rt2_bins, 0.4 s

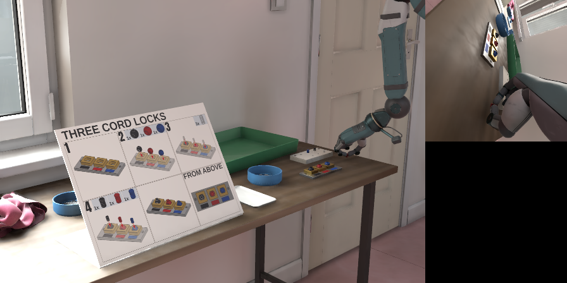R 457 -114 13, 19 -47 -86, 95 31 5, 0, tips 17 35 107, 19 53 108, 7 43 70. Base. Camera 551 1752 563, 18 -95 -27, -98 -18 0

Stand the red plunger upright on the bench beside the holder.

0 128 128 127 102 121 149 255 128 128 128 128 128 128 128 128 128 128 128 128
